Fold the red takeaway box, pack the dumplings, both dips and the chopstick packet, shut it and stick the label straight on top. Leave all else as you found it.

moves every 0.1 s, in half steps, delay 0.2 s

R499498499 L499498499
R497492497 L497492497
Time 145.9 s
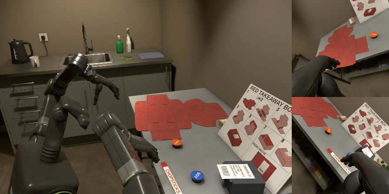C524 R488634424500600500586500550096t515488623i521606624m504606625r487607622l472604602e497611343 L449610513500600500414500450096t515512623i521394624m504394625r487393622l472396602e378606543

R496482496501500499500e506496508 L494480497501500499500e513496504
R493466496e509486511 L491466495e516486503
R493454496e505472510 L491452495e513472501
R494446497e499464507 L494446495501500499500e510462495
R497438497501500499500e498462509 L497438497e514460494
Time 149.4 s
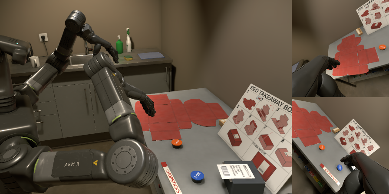C524 R485591437500600500589500546096t515488623i521606624m504606625r487607622l472604602e487580360 L451567528501600500411501454096t515512623i521394624m504394625r487393622l472396602e386573555

B523560477
B524564475
B525567474
B526568473
B526569473
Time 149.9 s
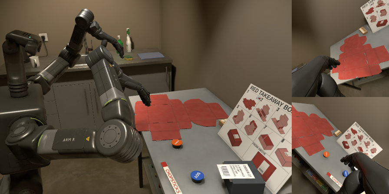C524 R482591461500600500592500538096t515488623i521606624m504606625r487607622l472604602e477580384 L456567555501600500408501462096t515512623i521394624m504394625r487393622l472396602e393572588

B525569474
B525569474
B525567474
B525565474
B523562476
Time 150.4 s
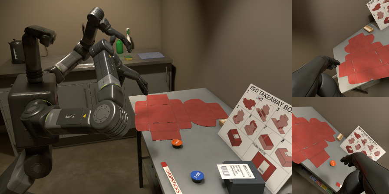C524 R481591489500600500596500529096t515488623i521606624m504606625r487607622l472604602e468580413 L464567585501600500404501471096t515512623i521394624m504394625r487393622l472396602e405572623

B521557478
B519552480
B517546482
B515540485
B512533487
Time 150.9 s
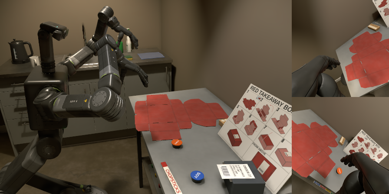C524 R482591512500600500598500522096t515488623i521606624m504606625r487607622l472604602e463580436 L473568609501600500402500479096t515512623i521394624m504394625r487393622l472396602e417572651

B510527490
B507519493
B504511496
hold
hold
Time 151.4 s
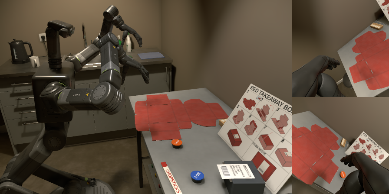C524 R483591522500600500598500518096t515488623i521606624m504606625r487607622l472604602e462580447 L477568619500600500402500482096t515512623i521394624m504394625r487393622l472396602e423572663

hold
hold
hold
hold
hold
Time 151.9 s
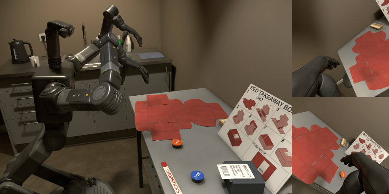C524 R483591521500600500598500518096t515488623i521606624m504606625r487607622l472604602e462580447 L477567618501600500402501482096t515512623i521394624m504394625r487393622l472396602e423572663

hold
hold
Lt511493502i500495498m500498500
Lt543468499i502485493m500490498r499495498l499499499
Lt559437483i504470481m500476494r498486495l496494496
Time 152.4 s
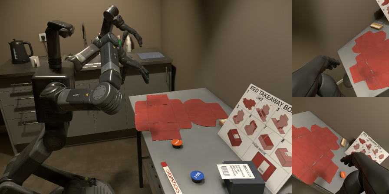C524 R483591521500600500598500518096t515488623i521606624m504606625r487607622l472604602e462580447 L477567618501600500402501482096t517511624i521393624m504393625r487393622l472396602e423572663

Lt544415463i505471479m500462483r497472485l492487490
Lt500414453i504477479m500466480r496470481l491485487
Lt483445468i502490489m500484488r497480484l492488488
Lt483477487i501497496m501492492r498493494l495493492
Lt490494499i501500500m501501501r500499498
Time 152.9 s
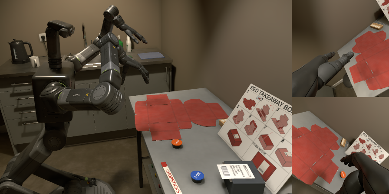C524 R483591521500600500598500518096t515488623i521606624m504606625r487607622l472604602e462580447 L477567618501600500402500482034t568404578i526359600m504351606r483358602l463383593e423572663

Lt494505508i502508507m500538520r501519513l499501500
Lt488512514i502516513m500593510r504570516l504533515
Lt482518515i502520514m501603464r507600481l513573500
Lt479515510i501516510m501567442r506578445l516576466
Lt485510504i501509504r504533445l507545451
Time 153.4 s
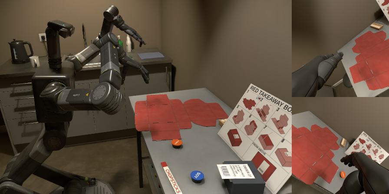C524 R483591521500600500598500518096t515488623i521606624m504606625r487607622l472604602e462580447 L477567618501600500402501482000t549411590i528378616m505441613r487431617l470419605e423572663

Lt492505501r501504472l505510465
Li500501500m500500493l503498487
Lt500502501i500500499m500499495r500499495l502499496
Rt511507502i500505498m500502500 Lt500502500i500500499l501499498
Rt543532499i502515493m500510498r500506498l499501499 Li501497498
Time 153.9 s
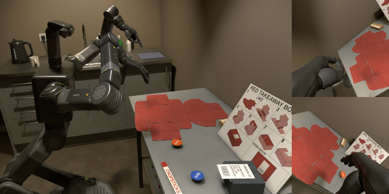C524 R483591521500600500598500518096t515488623i521606624m504606625r487607622l472604602e462580447 L477567618501600500402501482000t533421595i528393624m505461564r491463560l478463555e423572663

Rt559563483i504530481m500524494r498514495l496506496
Rt544585463i505529479m500538483r496528485l492513490
Rt500586453i504523479m500534480r496529480l491515487 Li500496498
Rt483555467i502510489m501517488r497520484l492512488 Li500496498
Rt483523487i501503496m501508492r499507494l495507492
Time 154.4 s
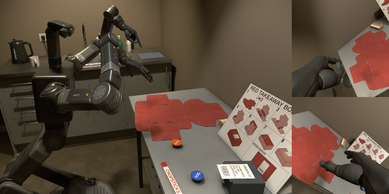C524 R483591521500600500598500518050t579577590i526639602m504645610r484634608l465615595e462580447 L477567618501600500402501482000t533422594i529394624m505460564r491463559l478462554e423572663

Rt491505499i501500500m500498501
Rt493496507i502493507m500460521r501483513l499499500
Rt489489514i502484513m500407509r504429517l504467515
Rt482482515i502475517m501398463r507400481l513427500
Rt479484511i501483510m501434442r506420447l516424466
